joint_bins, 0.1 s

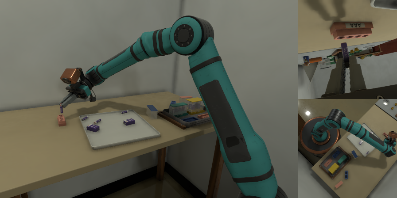R joints -31 27 90 63 82 -117, 646 579 73, -53 71 -47, -80 -60 0, 9. Camera -243 541 367, 88 -37 -29, -37 -93 6

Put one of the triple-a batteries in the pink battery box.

128 128 128 128 128 128 0
